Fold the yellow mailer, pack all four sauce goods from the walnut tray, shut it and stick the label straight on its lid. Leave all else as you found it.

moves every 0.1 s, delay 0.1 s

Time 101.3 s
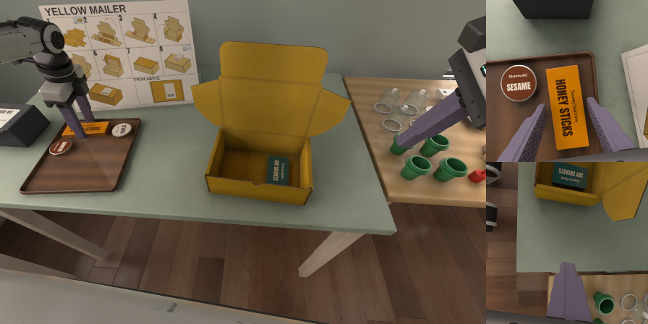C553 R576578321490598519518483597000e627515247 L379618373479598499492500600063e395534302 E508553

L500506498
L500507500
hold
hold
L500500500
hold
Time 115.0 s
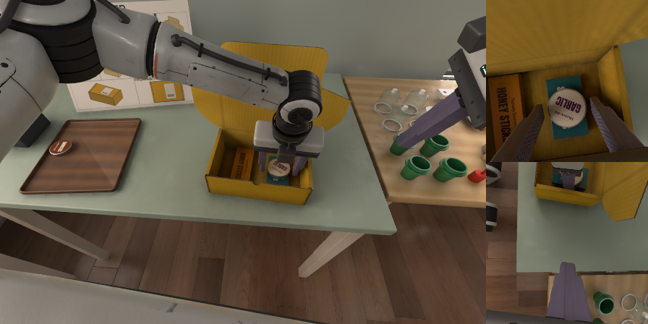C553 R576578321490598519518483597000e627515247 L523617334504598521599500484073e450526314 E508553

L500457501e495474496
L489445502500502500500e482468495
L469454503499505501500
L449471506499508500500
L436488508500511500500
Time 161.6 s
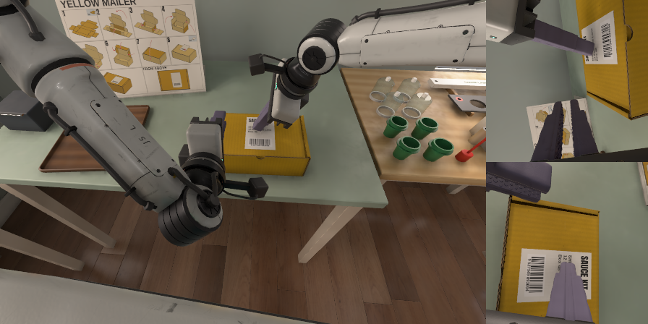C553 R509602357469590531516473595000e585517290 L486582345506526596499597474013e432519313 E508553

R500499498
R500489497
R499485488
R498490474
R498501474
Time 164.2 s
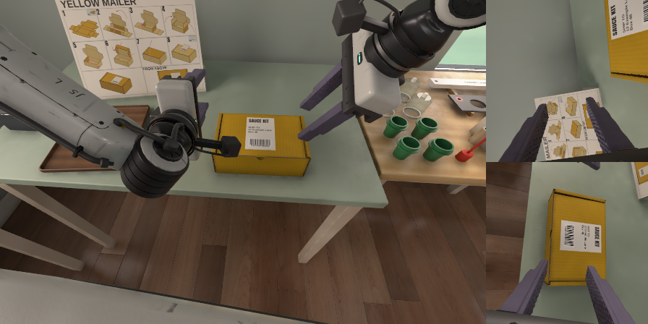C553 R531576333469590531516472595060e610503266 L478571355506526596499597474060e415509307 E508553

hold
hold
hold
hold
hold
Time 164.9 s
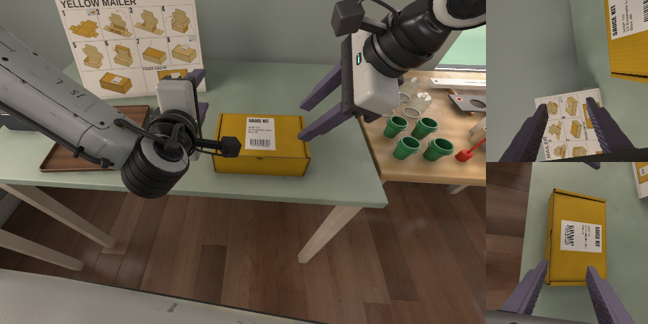C553 R530576333469590531516473595060e610503267 L478571355506526596499597474060e415510307 E508553

done
